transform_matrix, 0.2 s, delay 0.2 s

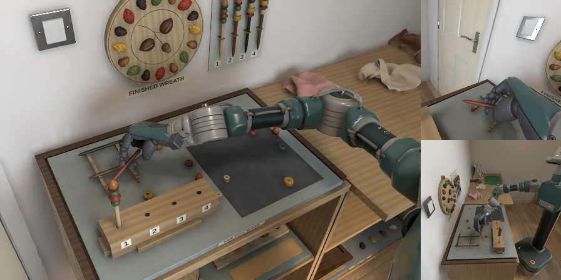R 685 -74 108, 33 39 -86, 94 -6 33, 2, tips 15 37 125, 25 54 127, 6 54 125, -10 43 56, -22 42 51. Base. Camera 224 427 785, 33 -66 -67, -87 -49 5
matrix: -0.080 0.941 0.330 0.685 0.920 -0.058 0.389 -0.074 0.385 0.335 -0.860 0.108; gripper: 0.002; thumb: 0.015 0.037 0.125; index: 0.025 0.054 0.127; middle: 0.006 0.054 0.125; ring: -0.010 0.043 0.056; little: -0.022 0.042 0.051
base: 0.000 0.000 0.000

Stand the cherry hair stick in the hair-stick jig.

matrix: -0.303 0.876 0.376 0.673 0.937 0.201 0.287 -0.066 0.176 0.439 -0.881 0.124; gripper: 0.000; thumb: 0.017 0.048 0.122; index: 0.022 0.047 0.124; middle: 0.006 0.052 0.124; ring: -0.011 0.043 0.056
